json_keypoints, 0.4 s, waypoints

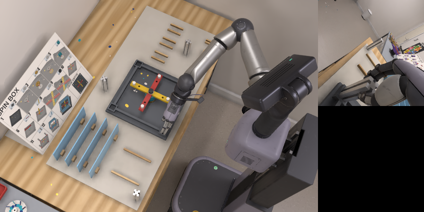R 365 -6 126, 10 12 -99, 2 99 13, 18, tips 12 24 104, 20 55 105, 6 55 104, -9 36 47. Base. Camera 227 587 1608, 13 -40 -91, -90 -43 6
{"arm": {"points": [352.9, -20.8, 244.4, 364.5, -24.7, 123.5, 365.1, 12.9, 128.3], "thumb": [11.7, 24.3, 103.8], "index": [19.8, 54.6, 104.8], "middle": [5.5, 55.1, 104.4], "ring": [-8.9, 35.8, 46.6]}, "base": [0.0, 0.0, 0.000]}

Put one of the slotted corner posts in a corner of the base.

{"arm": {"points": [376.5, 1.5, 237.5, 376.3, -7.0, 117.3, 376.8, 16.4, 117.9], "thumb": [14.7, 44.3, 96.8], "index": [18.5, 44.7, 102.1], "middle": [4.7, 45.9, 100.8], "ring": [-8.4, 35.3, 46.9]}, "base": [0.1, -0.2, 0.000]}
